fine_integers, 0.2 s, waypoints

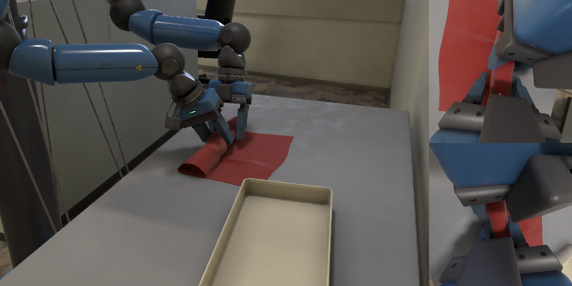R 441 -19 29, 44 27 -86, 90 -16 41, 36. L 448 22 29, -2 -34 -94, -98 18 -5, 58. Base. Camera 631 -904 428, -20 89 -41, 98 22 -1
44069,-1924,2900,21819,19674,7972,3572,44767,2159,2898,18409,-22172,3763,5830,0,0,0

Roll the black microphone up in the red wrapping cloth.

43970,-1834,2209,24450,20918,5639,109,44448,2539,3112,18586,-23673,7548,5830,43,-51,1
